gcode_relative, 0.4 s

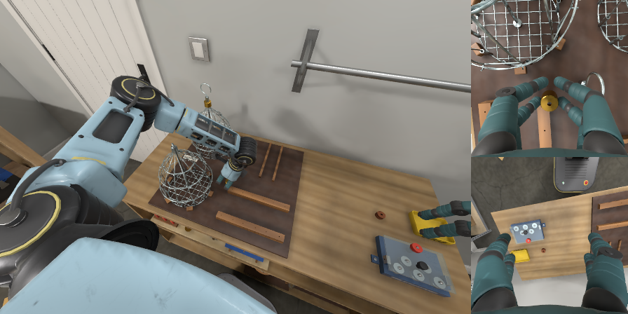R 387 -274 349, 0 0 -100, 0 100 0, 112, tips 19 -66 131, 19 66 131, -19 66 131, -19 -66 131. L 428 265 69, -4 36 -93, 100 9 0, 7, tips 19 14 128, 19 -9 127, -19 -20 130, -19 20 131. Base. Head 30 50. Camera 121 38 663, 55 32 -77, 50 -87 0

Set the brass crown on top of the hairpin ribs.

T2 G91 G1 X0.7 Y-5.1 Z17.6 A-0.3 B0.1 C0.0 S0.8
T2 M100 (thumb) 0.0 -3.0 -1.0
T2 M100 (index) 0.0 3.4 -0.9
T2 M100 (middle) 0.0 3.3 -1.5
T2 M100 (ring) 0.0 -3.9 -1.5
